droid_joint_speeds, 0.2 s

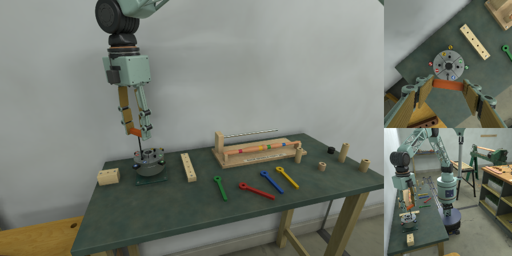R joints 35 41 74 0 65 102, 772 -520 1070, 1 0 -100, -68 74 -1, 73. Torso joints 75. Base. Camera 699 93 1325, -17 -90 -40, -98 21 -4

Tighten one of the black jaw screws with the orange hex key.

[-0.01, 0.00, 0.01, -0.02, -0.01, 0.86, 0.64, 0.000, 0.000, 0.000, 0.00]
